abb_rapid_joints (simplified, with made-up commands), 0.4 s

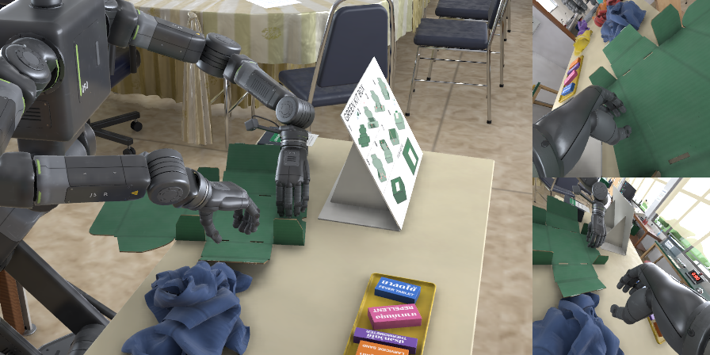R joints 51 82 -62 112 108 -37 -32, 417 -297 159, 9 19 -98, 67 71 21, 34, tips 15 23 124, 21 71 125, 4 71 125, -13 72 121, -28 74 109. L joints 65 27 -82 73 98 -54 -54, 493 43 22, 0 0 -100, -2 100 0, 26, tips 15 -26 124, 21 -67 125, 4 -67 125, -13 -68 121, -27 -70 109. Torso joints 313. Base. Camera 625 -1453 869, -10 88 -46, 99 12 0
T_ROB_R: MoveAbsJ [50.7,82.5,-61.6,112.2,108.2,-36.9,-32.4], v10, fine, tool0;
T_ROB_R: g_MoveTo 33.5;
T_ROB_R: Set_thumb [15.0,22.5,124.2];
T_ROB_R: Set_index [20.8,71.0,125.2];
T_ROB_R: Set_middle [3.8,71.1,125.1];
T_ROB_R: Set_ring [-12.7,71.8,121.2];
T_ROB_R: Set_little [-27.8,73.8,109.3];
T_ROB_L: MoveAbsJ [65.1,26.8,-82.3,73.4,98.5,-53.5,-54.3], v10, fine, tool0;
T_ROB_L: g_MoveTo 26.2;
T_ROB_L: Set_thumb [14.9,-26.0,124.4];
T_ROB_L: Set_index [21.3,-67.3,124.9];
T_ROB_L: Set_middle [4.0,-67.2,125.3];
T_ROB_L: Set_ring [-12.9,-68.4,121.3];
T_ROB_L: Set_little [-27.1,-69.8,109.5];
Set_torso [313.0];
Set_base [0.0,0.0,0.0];

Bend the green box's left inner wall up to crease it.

T_ROB_R: MoveAbsJ [45.9,63.3,-56.3,88.9,130.1,-52.6,-73.0], v300, fine, tool0;
T_ROB_R: g_MoveTo 33.7;
T_ROB_R: Set_thumb [14.9,22.6,124.2];
T_ROB_R: Set_index [20.6,71.8,125.3];
T_ROB_L: MoveAbsJ [64.0,26.2,-82.2,71.8,98.3,-53.0,-55.6], v20, fine, tool0;
T_ROB_L: Set_thumb [15.1,-26.1,123.9];
T_ROB_L: Set_middle [4.0,-67.5,125.5];
T_ROB_L: Set_ring [-12.9,-68.5,121.3];
T_ROB_L: Set_little [-27.0,-69.8,109.5];
Set_base [0.0,0.1,0.0];
